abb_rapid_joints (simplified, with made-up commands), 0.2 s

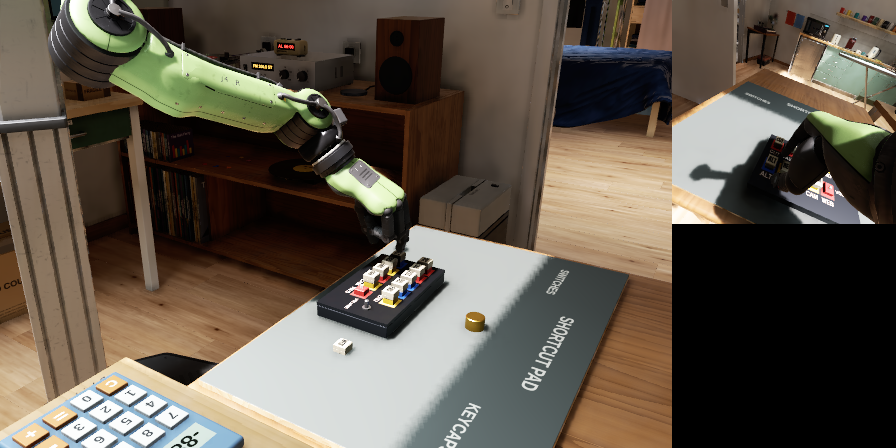R joints -28 42 100 -48 93, 349 -443 79, 23 14 -96, 50 -86 0, 17, tips 15 27 125, 14 72 127, 6 44 74, -10 40 66. Torso joints 798. Base. Camera -92 -1170 445, 41 83 -37, 90 -44 0
MoveAbsJ [-27.6,42.1,99.7,-47.6,93.2], v10, fine, tool0;
g_MoveTo 16.6;
Set_thumb [15.4,26.5,124.6];
Set_index [13.7,72.4,127.1];
Set_middle [6.4,43.7,74.3];
Set_ring [-10.4,40.4,66.3];
Set_torso [797.6];
Set_base [0.0,0.0,0.0];

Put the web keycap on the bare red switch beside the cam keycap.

MoveAbsJ [-32.8,47.8,100.4,-47.1,98.0], v200, fine, tool0;
g_MoveTo 14.9;
Set_thumb [15.5,27.2,124.7];
Set_index [14.8,68.2,126.0];
Set_middle [6.3,43.6,74.0];
Set_ring [-10.4,40.4,66.0];
